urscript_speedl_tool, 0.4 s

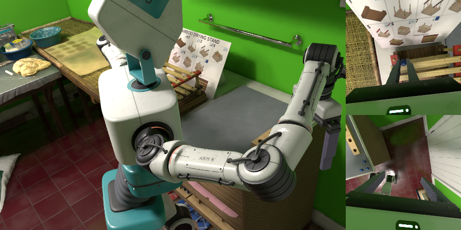R 283 604 670, 0 100 0, 24 0 -97, 128. L -139 701 1628, 13 99 9, 64 -2 -77, 21. Base. Camera 923, -7 56 83, 99 13 0

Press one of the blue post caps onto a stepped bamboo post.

speedl(in_tool([0.000, 0.000, 0.000, 0.00, 0.00, 0.00]), a=5) # right
rq_move(0) # right
speedl(in_tool([0.014, -0.086, 0.013, 0.02, -0.01, -0.02]), a=5) # left
rq_move(255) # left
set_base([0.000, 0.000, 0.000])
